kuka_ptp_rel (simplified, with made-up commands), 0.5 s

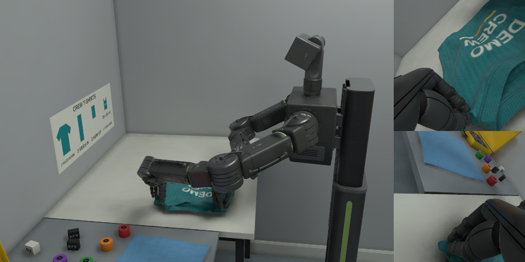R joints 64 -12 -94 96 32 -78 64, 328 249 37, 0 0 -100, 69 72 0, 0, tips 13 33 105, 19 43 106, 2 41 105, -11 39 102, -23 39 92. L joints 72 55 -83 74 119 -63 -71, 555 276 47, 0 -3 -100, -22 98 -3, 0, tips 12 -30 105, 17 -42 105, 4 -41 105, -11 -38 102, -23 -40 92. Torso joints 655. Base. Camera 11 1431 775, 31 -89 -34, -95 -32 -3

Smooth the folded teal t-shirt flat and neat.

R: PTP_REL {A1 0.30, A2 -0.03, A3 0.48, A4 0.29, A5 0.37, A6 -0.46, A7 -0.16}
R: GRIP(0.2)
L: PTP_REL {A1 0.11, A2 0.03, A3 0.00, A4 0.16, A5 -0.05, A6 -0.02, A7 0.19}
